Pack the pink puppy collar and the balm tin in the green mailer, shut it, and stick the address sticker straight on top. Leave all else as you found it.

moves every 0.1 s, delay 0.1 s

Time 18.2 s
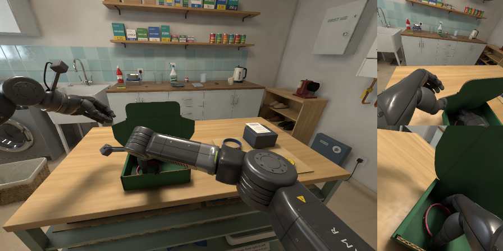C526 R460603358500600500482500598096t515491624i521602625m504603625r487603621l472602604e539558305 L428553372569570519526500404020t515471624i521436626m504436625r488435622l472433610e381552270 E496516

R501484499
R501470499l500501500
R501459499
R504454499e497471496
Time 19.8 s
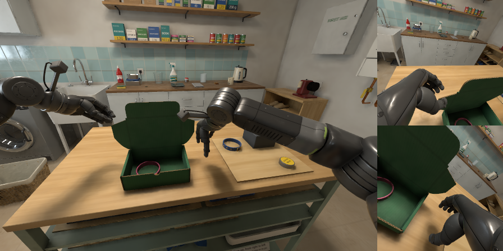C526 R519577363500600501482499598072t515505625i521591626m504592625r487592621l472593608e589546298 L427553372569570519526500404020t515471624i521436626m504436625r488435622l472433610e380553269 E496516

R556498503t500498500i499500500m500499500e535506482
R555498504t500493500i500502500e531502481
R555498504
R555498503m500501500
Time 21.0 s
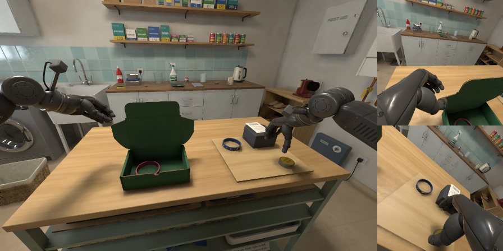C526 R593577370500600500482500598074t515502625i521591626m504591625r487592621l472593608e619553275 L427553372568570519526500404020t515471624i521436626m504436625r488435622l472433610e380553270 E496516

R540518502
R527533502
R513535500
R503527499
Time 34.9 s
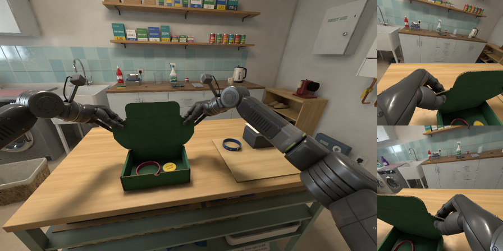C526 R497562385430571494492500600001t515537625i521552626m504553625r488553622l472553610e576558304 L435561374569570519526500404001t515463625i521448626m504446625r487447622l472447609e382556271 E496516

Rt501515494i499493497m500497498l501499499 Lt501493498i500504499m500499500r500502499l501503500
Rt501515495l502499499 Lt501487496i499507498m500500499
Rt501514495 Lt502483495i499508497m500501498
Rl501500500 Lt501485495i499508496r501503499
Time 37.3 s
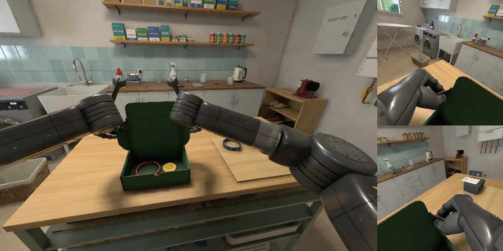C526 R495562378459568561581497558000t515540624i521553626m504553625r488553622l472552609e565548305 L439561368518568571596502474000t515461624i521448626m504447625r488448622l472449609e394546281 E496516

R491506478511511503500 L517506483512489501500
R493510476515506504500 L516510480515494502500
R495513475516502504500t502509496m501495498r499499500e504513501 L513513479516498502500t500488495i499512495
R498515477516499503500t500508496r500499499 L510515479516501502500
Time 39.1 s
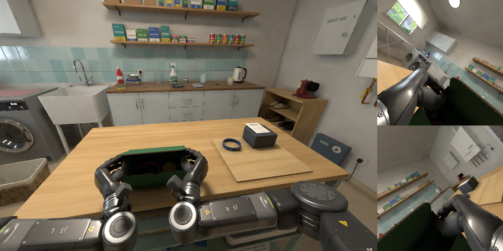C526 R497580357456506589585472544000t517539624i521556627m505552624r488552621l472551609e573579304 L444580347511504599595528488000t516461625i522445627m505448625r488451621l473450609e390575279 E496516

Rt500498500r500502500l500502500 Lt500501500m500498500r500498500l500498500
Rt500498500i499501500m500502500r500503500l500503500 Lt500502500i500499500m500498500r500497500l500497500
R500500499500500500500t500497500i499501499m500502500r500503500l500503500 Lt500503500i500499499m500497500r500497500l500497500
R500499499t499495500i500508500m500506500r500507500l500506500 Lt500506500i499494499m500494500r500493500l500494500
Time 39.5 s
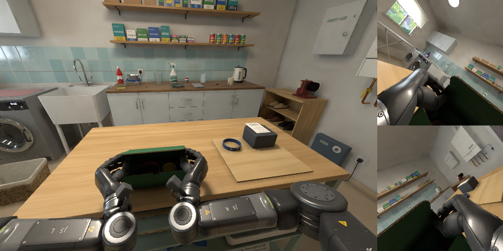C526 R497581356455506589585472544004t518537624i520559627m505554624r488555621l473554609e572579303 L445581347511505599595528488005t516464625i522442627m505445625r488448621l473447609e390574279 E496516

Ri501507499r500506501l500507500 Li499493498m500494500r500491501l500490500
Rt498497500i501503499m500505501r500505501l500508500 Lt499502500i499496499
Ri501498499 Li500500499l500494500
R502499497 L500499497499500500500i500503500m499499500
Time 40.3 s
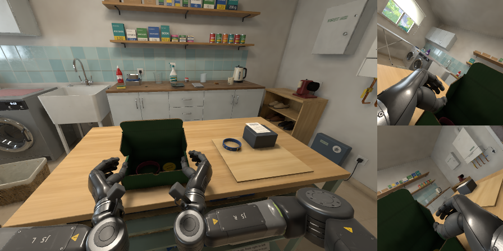C526 R500580348455511588582466546013t515532624i521561625m505561625r488561622l473564609e577584300 L443580339515520597594528479014t515468625i521439625m504439625r487438622l473436609e384577273 E496516

R500489478498497485500e505511495 L489496487484507501500e478496475
R493487484498497483500t500497500i500503500m499504500r500504500l500503501e500507497 L486497497484508501500
R490485486498496482500t500491500i500509499m499509500r500509500l500509501e496506499 L485497502484509501500
R490484485498496482500t500486500i500514500m500513500r500510500l500512500e494498503 L485496502484509500500
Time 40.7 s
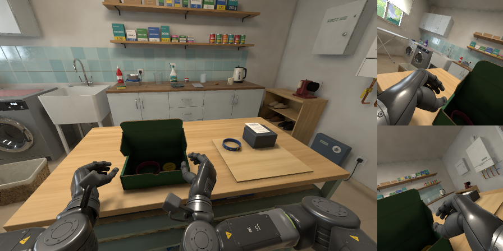C526 R498575340455525586569448551021t515529624i521565625m504565625r488566622l473568610e578587299 L438580336526543586590522462014t515467625i521439625m504439625r487438622l473436609e375572262 E496516

R490485486497496481500t500485500i500515500m500514500r500514500l500513500 L485497502484509500500
R488483488498496481500i500509500l500509500 L485496504484509500500
R485482492498497482500 L485499513485509499500
R482480497497497482500e484472510 L486501523486510498500
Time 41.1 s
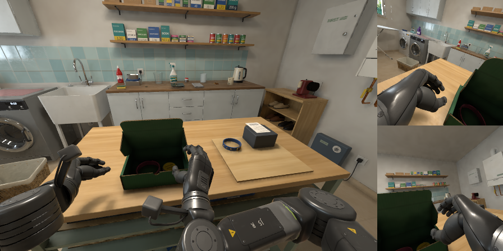C526 R492569335460541582549434557049t515515624i521579625m504579625r488579622l473581610e574580303 L431580339537562569584510446014t515467625i521439625m504439625r487438622l473436609e369565252 E496516

R480478502497496481500 L486503536487512497500
R479476504497496481500 L486505546488512497500
R478476504497496482500 L487507551488512496500
R478476504498496482500e481467505 L488507552489512496500
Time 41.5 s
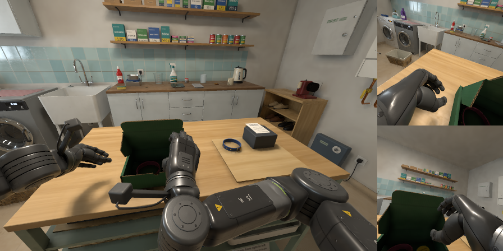C526 R482559337471556577522425563050t515514624i521579625m504579625r488580622l473581610e566567306 L425584359553571546571492430014t515467625i521439625m504439625r487438622l473436609e371564256 E496516

R478476504498496482500e482461503 L488507552490512496500
R478477503498496482500e482464501 L488508551490512497500
R479478503498497483500e481469499 L495508547491512497500
R480479504498497484500 L503509542492512497500
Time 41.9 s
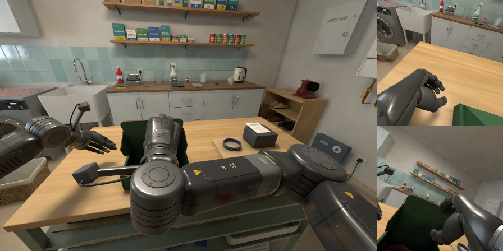C526 R473550339484565574499425566050t515514624i521579625m504579625r488580622l473581610e558552307 L422587380564573524555477420014t515467625i521439625m504439625r487438622l473436609e381563271 E496516

R484488508498497487500 L518510532496513496500
R489503514499498492500t500501500l500501500 L537512518500514496500t500498499r500501500
R494513516500499497500t500506500i500495500m500495500r500495500l500497500 L550512508502514496500t500494499i500505500m500505500r500505500l500504500
R497516515 L554510502504513496500e518510513
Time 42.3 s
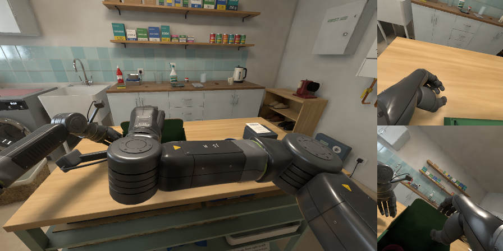C526 R468551344489568573489427567047t515516624i521578625m504578625r488578622l473581610e554549306 L435591387572569510538474411010t515465624i521440625m504440625r487440622l473437609e394567283 E496516

R499512510500500500500i500495500m500495500r500495500 L553509499505512496500t500496500i500505500m500505500r500505500l500504500
R500504503t500504500i500495500m500495500r500495500l500497500 L551509499505512496500t500497500i500505500m500505500r500505500l500504500
Ri500495500m500495500r500495500l500497500 L545508499504511496500t500497500i500505500m500505500r500505500l500504500
Rt500503500i500495500m500495500r500495500l500497500 L534505499503508497500t500497500i500505500m500504500r501504500l500504500
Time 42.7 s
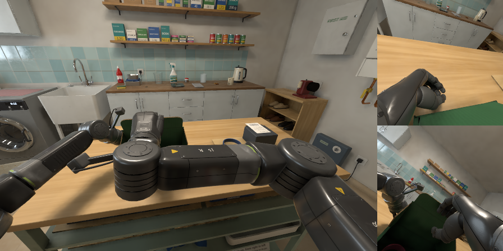C526 R467555347489568572489427567034t515521624i521571625m504571625r488571622l473577610e553551306 L457595387577564501520478404000t515460624i521447626m504447625r487447622l472443609e401572287 E496516

R502499499t500504500i500495500m500495500r500495500l500497500 L520502499502505499500t500497501l500504500
Ri500495500m500495500r500495500l500497500 L508500499t500496499i500504499r500501500l500503500
R501499499t500504500i500495500m500495500r500495500l500496500 L502499499500500500500t501486495i499509496m501504498
Rt499504500i500495500m500495500r500495500l500496500 Lt502482492i499511495m501505497
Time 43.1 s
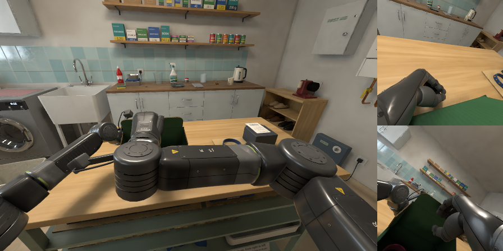C526 R467555347489568573489427567022t516526624i521564625m504564625r488564622l473572610e554551307 L461596387578563499515479403000t514457624i521449626m504450625r487449622l472447609e404573288 E496516

Rt499504500i500495500m500495500r500495500l500496500 Lt502486494i499509496m501504498
Rt500504500i500495500m500495500r500495500l500495500 Lt501495498i499505498m500501500
Rt500504500i500495500m500495500r500495500l500495500 Lt500499499i499503499
Rt500504500i500495500m500495500r500495500l500495500 Li499502499m500501500
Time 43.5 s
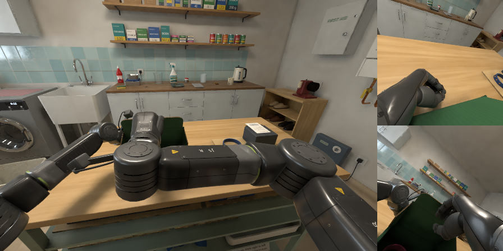C526 R467555347489568572489427567012t515530624i521558626m504558625r488558622l473567610e554551307 L461596387578563499515479403000t514457624i522449626m504450625r487449622l472447609e404573288 E496516

Rt500504500i500494500m500495500r500495500l500494500
Rt500505500i500494500m500495500r500495500l500494500
Rt500505500m500496500r500496500l500494500
Rt500505500l500494500
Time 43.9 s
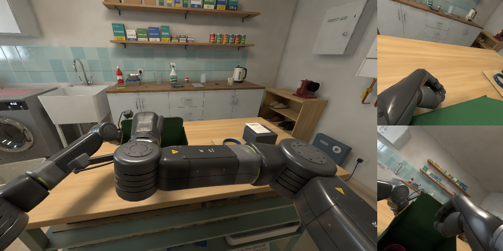C526 R467555347489568572489427567001t515536624i521552626m504552625r488552622l473559610e554551306 L461596387578563499515479403000t514458623i521448625m504450625r487449622l472447609e404573288 E496516

Rt500503500i500500499m500501500r500501500
R502492497499500500500t500496500i500508500m500509500r500507499l500506499
R503481494497499500500t500489500i500510500m500511500r500513500l500512500e502489499
R502474495495499500500t500485500i500518500m500513499r500516500l500512500e501484498
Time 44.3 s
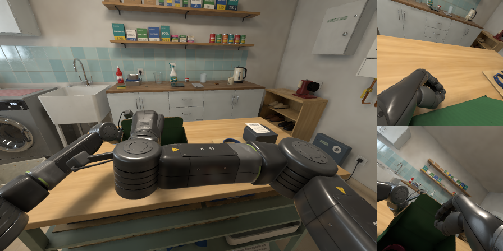C526 R468551346489570571489428569009t515534624i521557625m504559625r488559621l473563609e554549306 L461596386578563499515479403000t514458623i521448625m504450625r487449622l472447609e404573288 E496516

R502472501495500499500i500514500m500513500r500512500l500509500e498483497
R500477509495500499500r500508500l500507500
R498486516494500499500
R498497518495500499500
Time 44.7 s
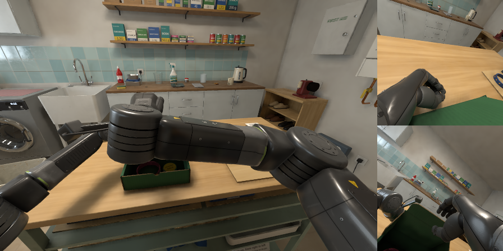C526 R467543350490576565487435575033t515523624i521571625m504571625r488572621l473573609e552544305 L461596387578563499516479403000t514458623i521448625m504450625r487449622l472447609e404573288 E496516

R499507514497500500500
R500514510498499500500
R500514508498500500500t500502500m500499500
R501511503500500500500t500506500i500495500m500495500r500495500l500496500
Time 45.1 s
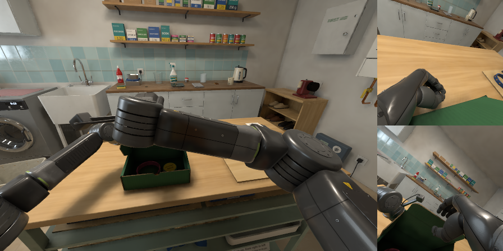C526 R466549355490579561487438578032t515524624i521571625m504571625r488572621l473573609e552547306 L461596386578563499515479403000t514458623i521448625m504450625r487449622l472447609e404573288 E496516

R501507496502500501500
R502504493503500501500t500505500i500495500m500495500r500495500l500496500
R502503492504500501500t500504500i500495500m500495500r500495500l500495500
R503504492504500501500t500504500i500499500m500495500r500495500l500495500e504500500
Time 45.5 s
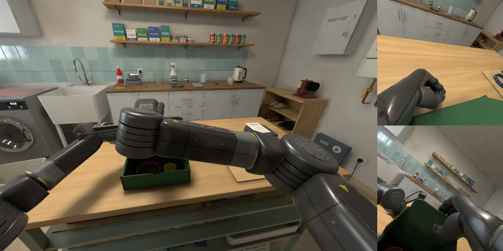C526 R467551353489576564487435575021t515530624i521565626m504565626r488566622l473568610e553549306 L461596387578563499516479403000t514458623i521448625m504450625r487449622l472447609e404573288 E496516

R503505491504500500500t500504500i500501500m500501500r500495500l500495500e504500500
R503504490504500500500t500504500m500502500r499500500l500494500e503505501
R503506490504500501500t500504500r500501500l500499500e502507501
R502506491505500501500t500504500
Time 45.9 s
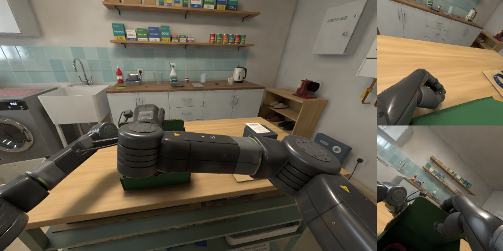C526 R468553349489571570488429570016t515535624i521566626m504566626r487564622l473564610e554550306 L461596387578563499516479403000t514458623i521448625m504450625r487449622l472447609e404573288 E496516

R502505491505500501500t500505500
R502505492503500501500t499504500
Rt499504500
Rt500504500
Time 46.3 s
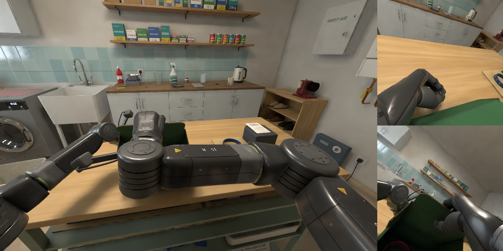C526 R468555347488568572488427567011t515540625i521566626m504566626r488565622l473565610e555552307 L461596387578563499516479403000t514458623i521448625m504450625r487449622l472447609e404573288 E496516

Rt501505498i500495499m500497499r500499500
Rt502514494i499490497m500494498r500498499l500498499
Rt503522489i499485496m500491497r500496499l500497499
Rt503523488i499485495m501492497r500496499
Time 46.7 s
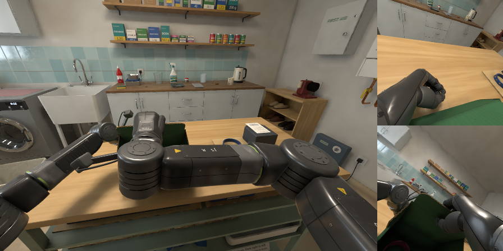C526 R468555348488568572488427567000t516548621i521561624m504562624r488563621l473563609e555552307 L461596387578563499516479403000t514458623i521448625m504450625r487449622l472447609e404573288 E496516

R501500499
R501503500501500500500r500497499
R501505500502500500500
R501506500
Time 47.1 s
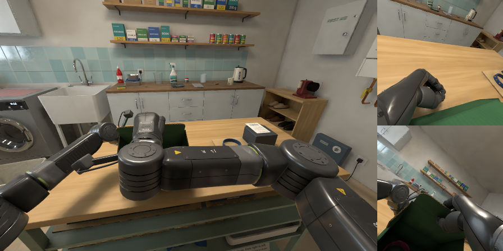C526 R468556348488567573488426566000t516549621i521561625m505562624r487562621l473563609e555552307 L461596387578563499516479403000t514458623i521448625m504450625r487449622l472447609e404573288 E496516

R501506500501501501500
R501508501
R501509501501500500500
R501509501501500500500t502519489i500485494m500492497
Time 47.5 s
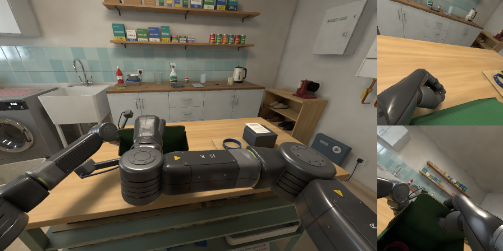C526 R468558349488565575489424564000t516550621i521562625m505562625r487563621l473564609e555554307 L461596387578563499516479403000t514458623i521448625m504450625r487449622l472447609e404573289 E496516

R501510500
R501504500501501501500
R501504500502501501500
R501504500 L501498498
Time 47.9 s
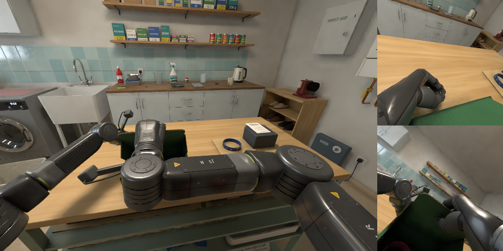C526 R468562349488564576489423563000t516549621i522561624m504561624r487562621l473563609e555556307 L461596387578563499516479403000t514458623i521448625m504450625r487449622l472447609e404573288 E496516

R501504500501500500500
R501503500501500500500
R501501499
hold
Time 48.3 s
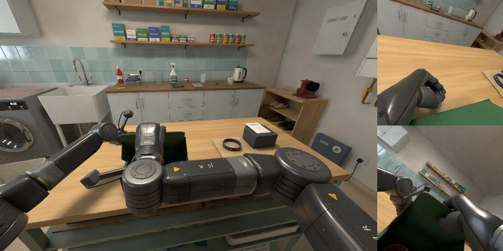C526 R467563349488563577489422562000t516549621i522561624m504561624r487562621l473563609e555557307 L461596387578563499516479403000t514458623i521448625m504450625r487449622l472447609e404573288 E496516

hold
R502505495505500501500e500502500
R502511490510500502500e500507500
R503515488512500502500e499512500
R503516487513500502500e498514500
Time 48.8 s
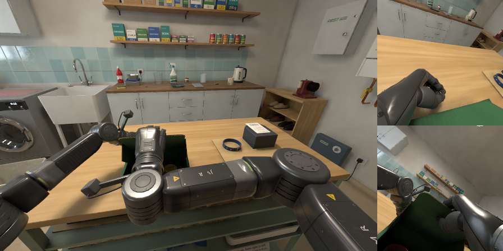C526 R468566347487555582490417554000t516549621i522561624m504561624r487562621l473563609e555560307 L461596387578563499516479403000t514458623i521448625m504450625r487449622l472447609e404573288 E496516

R503518488514500502500e496514500
R503518489514500503500e495516500
R503519490513500503500e496523499
R503520491513500502500e497530497
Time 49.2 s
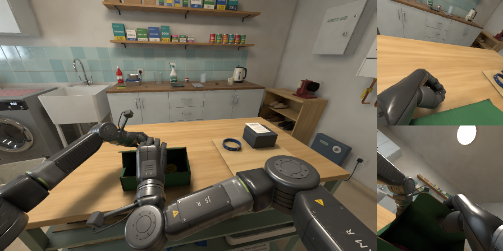C526 R468572342485537592493407536000t516549621i522561624m504561624r487562621l473563609e553566307 L462596386578563499516479403000t514458623i521448625m504450625r487449622l472447609e404573288 E496516

R502520492514500502500e498533495
R502520493514500502500t502519490i498486495m500494498r501497499l501498500e498533494
R502518494512500502500e498528494
R502513496508500502500e499521495
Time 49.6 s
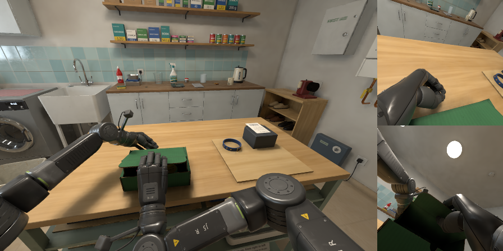C526 R469581339485515598496401515000t516549621i520561625m504561625r488562621l473563609e553579305 L461596387578563499516479403000t514458623i521448625m504450625r487449622l472447609e404573288 E496516

R501499500499500500500e504513497
R501486504491501499500e507508498
R501478507486501499500e507503499
R501475509484500498500
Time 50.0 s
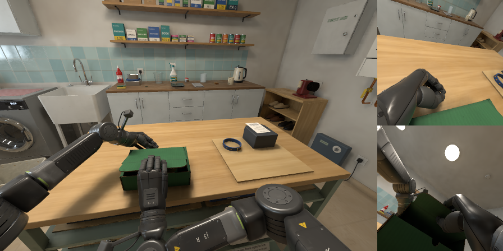C526 R469578340486522597495402521000t516549621i520561624m504561624r488562621l473562609e555583304 L462596387578563499516479403000t514458623i521448625m504450625r487449622l472447609e404573288 E496516

R500475510483500498500
R499475511483500498500
R499476512484500498500e497482504
R499478513484499498500t502515493i500489496m500495498r500498500l500499500e497476505
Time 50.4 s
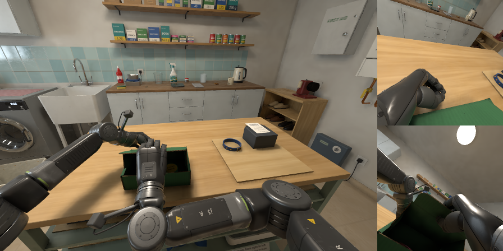C526 R468568346487549586491413549000t516549621i520561625m504561624r488561621l473562609e554576305 L461596387578563499516479403000t514458623i521448625m504450625r487449622l472447609e404573288 E496516

R499482511486499499500t501505498i500496499m500498500r500499500e497478504
R499485508489500499500t500499500i500501500m500501500r500501500l500501500
R500488505492501499500t500499500i500501500m500502500r500502500l500502500
R501490502494501500500t500499500i500502500m500502500r500503500l500503500
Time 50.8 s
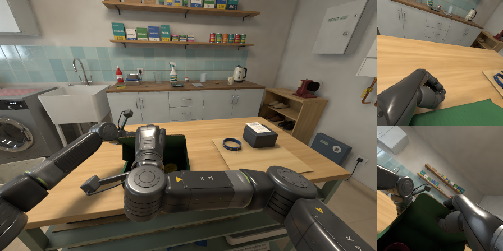C526 R467563349488563577489423562001t516547622i520562625m504562625r488562621l473562609e553569306 L461596386578563499516479403000t514458623i521448625m504450625r487449622l472447609e404573288 E496516

R502491499496501500500t500499500i500502500m500503500r500503500l500503500
R502490497497501499500t500492500i500506500m500506500r500506500l500506500
R502489494t499482501i500507500m500506500r500506500
R503489492t499482501i500504500m500503500r500503500
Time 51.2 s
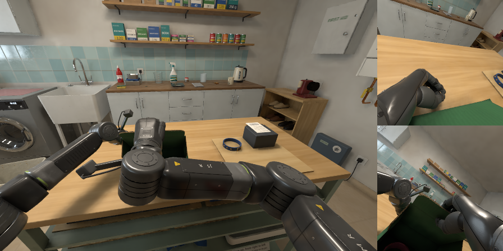C526 R468559348490568573489427567015t516538623i520568625m504568625r488568621l473569609e551566307 L461596386578563499516479403000t514458623i521448625m504450625r487449622l472447609e404573288 E496516

R503488491t500489501i501500500m500499500r500499500l499501500
R502489492t500496501i501498500
R501493495
Ri500499501
